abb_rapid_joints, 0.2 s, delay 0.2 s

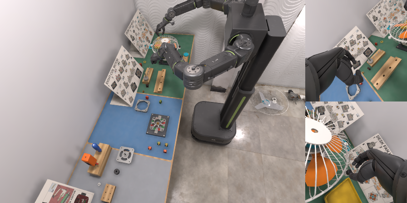R joints 71 57 -87 72 92 -35 -16, 623 -353 202, 5 -1 -100, 90 43 4, 22, tips 12 22 104, 20 57 105, 6 57 105, -8 34 56, -18 33 50. L joints 93 50 -101 111 61 -53 61, 543 126 310, -3 -14 -99, -97 25 0, 12, tips 14 -22 90, 15 -56 92, 5 -37 62, -8 -34 55, -18 -34 49. Torso joints 860. Base. Camera 303 985 1127, 20 -54 -82, -97 -22 -9
T_ROB_R: MoveAbsJ [70.8,57.0,-87.2,72.2,92.1,-35.2,-15.6], vmax, fine, tool0;
T_ROB_R: g_MoveTo 22.1;
T_ROB_R: Set_thumb [12.3,22.1,104.4];
T_ROB_R: Set_index [20.4,56.8,105.4];
T_ROB_R: Set_middle [5.6,56.8,105.1];
T_ROB_R: Set_ring [-8.3,33.8,55.6];
T_ROB_R: Set_little [-18.1,32.9,50.1];
T_ROB_L: MoveAbsJ [93.1,49.7,-100.5,111.2,61.4,-52.8,60.9], vmax, fine, tool0;
T_ROB_L: g_MoveTo 11.7;
T_ROB_L: Set_thumb [14.1,-22.1,90.3];
T_ROB_L: Set_index [14.6,-56.0,91.6];
T_ROB_L: Set_middle [5.5,-36.7,61.9];
T_ROB_L: Set_ring [-8.5,-33.7,55.4];
T_ROB_L: Set_little [-18.4,-33.7,49.1];
Set_torso [860.4];
Set_base [0.0,0.0,0.0];

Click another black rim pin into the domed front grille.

T_ROB_R: MoveAbsJ [78.4,69.3,-86.3,90.6,96.1,-44.3,-17.7], vmax, fine, tool0;
T_ROB_R: g_MoveTo 26.0;
T_ROB_R: Set_thumb [12.3,20.1,104.4];
T_ROB_R: Set_index [20.3,58.8,105.4];
T_ROB_R: Set_middle [5.6,58.7,105.1];
T_ROB_R: Set_little [-17.8,32.9,50.3];
T_ROB_L: MoveAbsJ [93.0,49.7,-100.6,111.2,61.2,-52.7,61.0], vmax, fine, tool0;
T_ROB_L: g_MoveTo 11.4;
T_ROB_L: Set_thumb [14.0,-22.2,90.3];
T_ROB_L: Set_index [14.8,-56.2,91.4];
T_ROB_L: Set_middle [5.5,-36.8,62.0];
T_ROB_L: Set_ring [-8.5,-33.8,55.6];
T_ROB_L: Set_little [-18.1,-33.9,48.6];
Set_torso [861.6];
Set_base [0.0,-0.1,0.0];
